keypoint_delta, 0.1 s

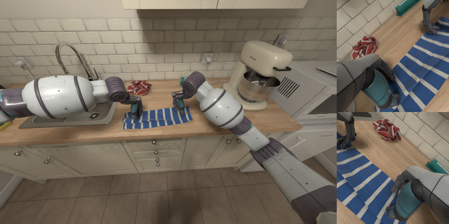R 70 512 519, 6 98 -18, -33 19 93, 44, tips 21 26 153, 30 90 154, 6 90 154. L -194 512 480, -3 98 -18, -15 -18 -97, 43, tips 22 -26 153, 30 -89 154, 6 -90 154. Base. Head -5 45. Camera 1448, 0 71 71, 100 0 0

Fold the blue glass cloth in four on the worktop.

R501502493503499494500501503t500500500i500501500m500500500 L501502493498498494500500503t500500500i500499500m500500500 B500500500
